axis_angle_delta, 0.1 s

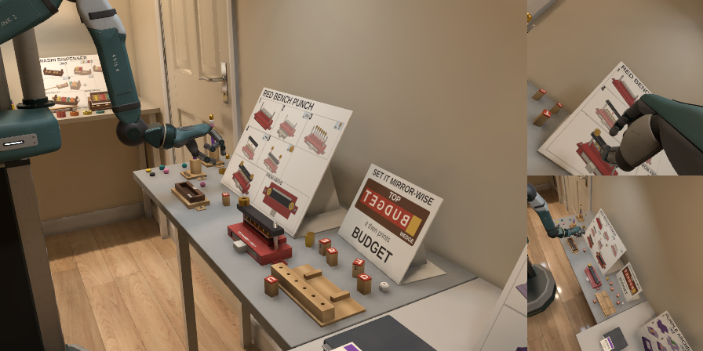R 124 581 107, 8 60 -80, 11 79 60, 9, tips 16 30 123, 16 63 124, 6 43 73. Base. Camera 1293 102 474, -84 44 -32, 48 88 -3

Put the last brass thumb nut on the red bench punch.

position: -5.5 0.9 -0.9; rotation: 0.42 -0.01 0.91 6.0; gripper: 1.6; thumb: -0.1 -0.6 0.1; index: -0.1 0.7 0.2; middle: 0.0 0.0 0.2
base: 0.0 0.0 0.0
